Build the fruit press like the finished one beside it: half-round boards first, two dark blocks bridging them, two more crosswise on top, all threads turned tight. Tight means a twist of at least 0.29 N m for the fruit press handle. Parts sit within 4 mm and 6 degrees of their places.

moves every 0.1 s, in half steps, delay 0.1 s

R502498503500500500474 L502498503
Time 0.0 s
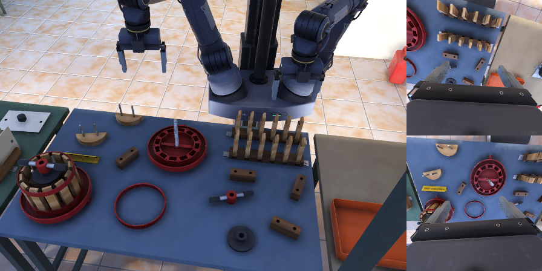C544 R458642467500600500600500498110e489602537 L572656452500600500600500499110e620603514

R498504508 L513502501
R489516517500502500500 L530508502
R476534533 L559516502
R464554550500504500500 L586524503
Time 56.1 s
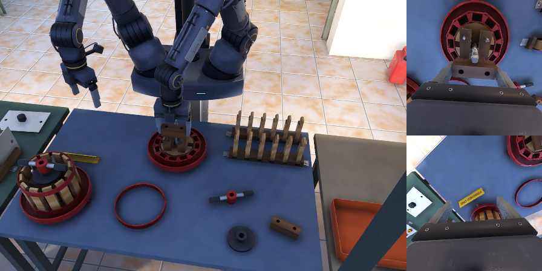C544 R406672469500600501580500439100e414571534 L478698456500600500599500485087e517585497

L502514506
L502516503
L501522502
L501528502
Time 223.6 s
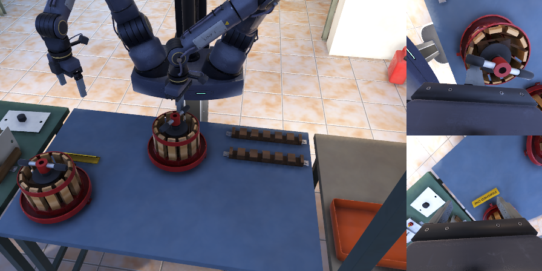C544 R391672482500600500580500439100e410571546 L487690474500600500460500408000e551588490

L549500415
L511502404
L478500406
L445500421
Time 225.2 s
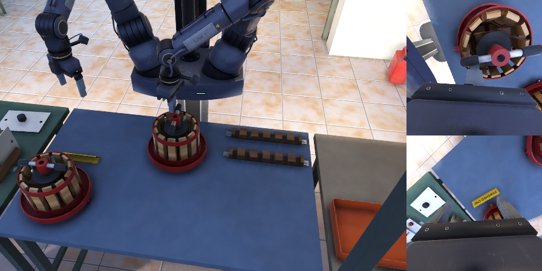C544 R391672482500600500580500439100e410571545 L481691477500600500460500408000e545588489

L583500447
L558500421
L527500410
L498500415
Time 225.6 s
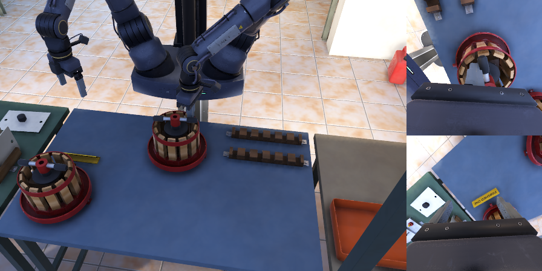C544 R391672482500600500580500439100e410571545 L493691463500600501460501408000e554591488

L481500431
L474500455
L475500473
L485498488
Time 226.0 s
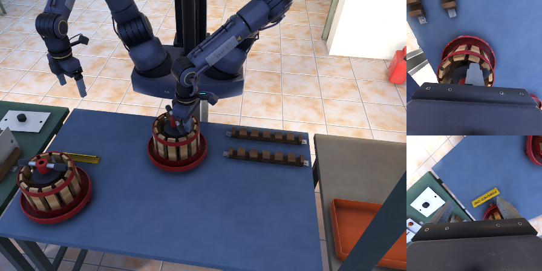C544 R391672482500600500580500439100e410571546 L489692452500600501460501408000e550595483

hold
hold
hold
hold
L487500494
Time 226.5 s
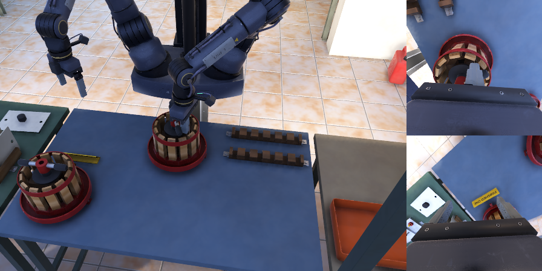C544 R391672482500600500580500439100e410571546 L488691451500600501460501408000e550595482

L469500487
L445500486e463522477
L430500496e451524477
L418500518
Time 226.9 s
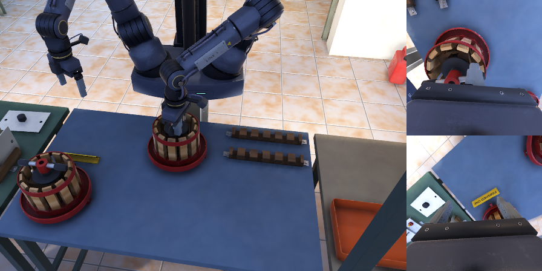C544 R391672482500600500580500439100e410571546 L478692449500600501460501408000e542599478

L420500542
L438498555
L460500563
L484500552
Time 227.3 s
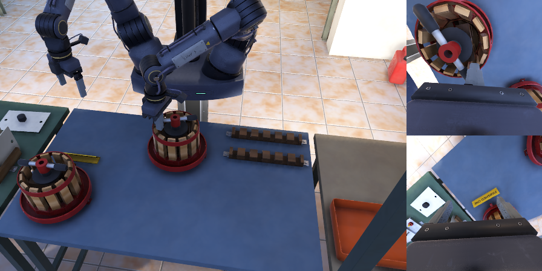C544 R391672482500600500580500439100e410571546 L465692458500600500460500408000e532599479

L494498542
L500498529
L501498526
L503498522
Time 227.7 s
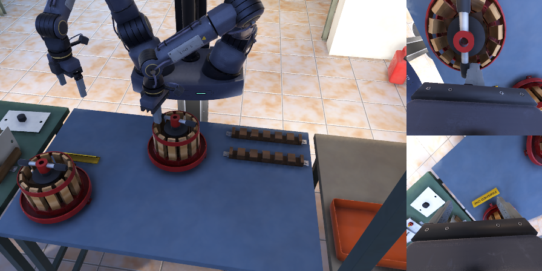C544 R391672482500600501580500439100e410571546 L464692464500600500460500408000e532597481

L503498522
R502498503
hold
hold
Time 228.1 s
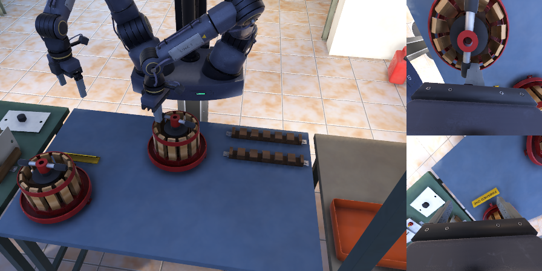C544 R391672482500600501580500439100e409571546 L465692465500600499460499408000e532596481

L501498502
L498492489
L499472484
L502450484
L512426492
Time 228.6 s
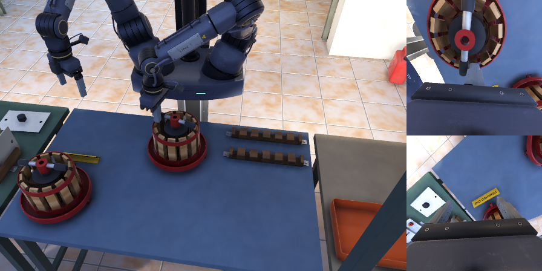C544 R391672482500600500580500439100e410571546 L464688463500600500460500408000e533595482

L524412503500500500540
L550424514500500500540
L577446521500500500540e573464541
L599466526500500500540e586466546
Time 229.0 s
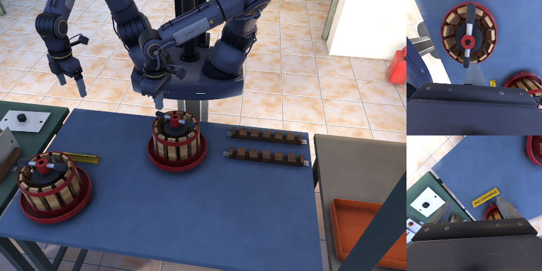C544 R391672482500600500580500439100e410571546 L470673464500600500460500408013e543588489

L609476526500500500540
L609482526500500500540
L607482527500500500540
L596482525500500500540
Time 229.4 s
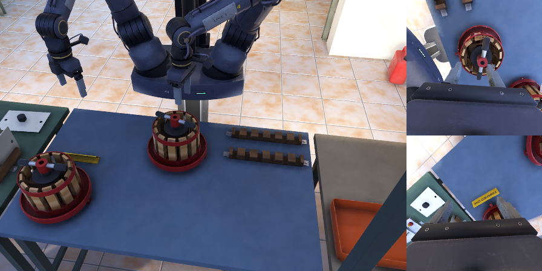C544 R391672482500600500580500439100e410571545 L492668469499600500460500408070e560581503

L582484522502500499532
L559490516
L535494510
L516496506
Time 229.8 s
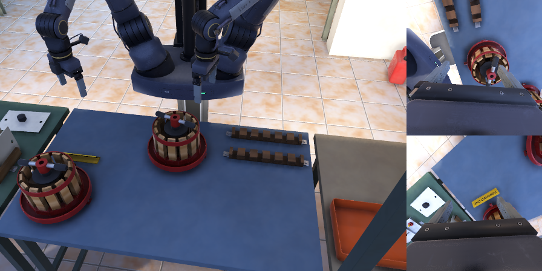C544 R391672482500600500580500439100e410571545 L507666473499600500460500408110e567577514

hold
hold
hold
hold
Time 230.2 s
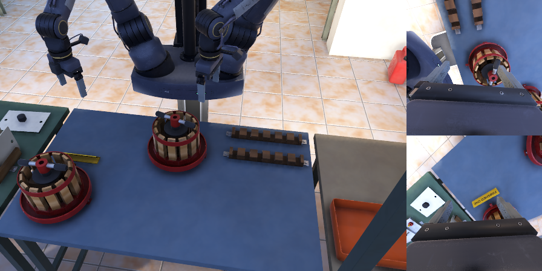C544 R391672482500600500580500439100e410571545 L508666473500600501460500408110e567577515

hold
hold
hold
hold
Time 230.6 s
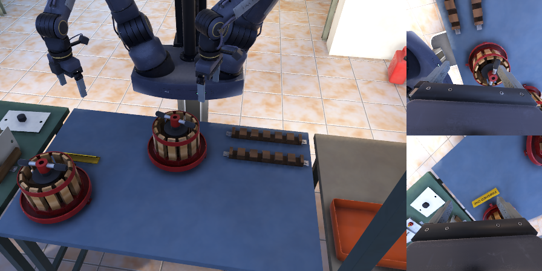C544 R391672482500600500580500439100e410571545 L508666473500600501460500408110e567577515

hold
hold
hold
hold
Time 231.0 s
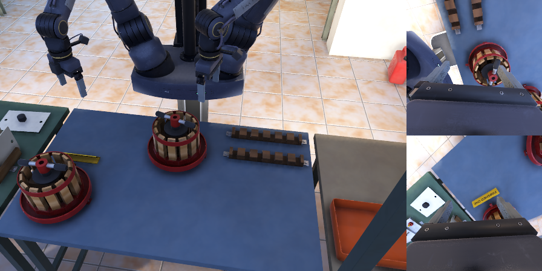C544 R391672482500600500580500439100e410571545 L508666473500600501460500408110e567577515

done
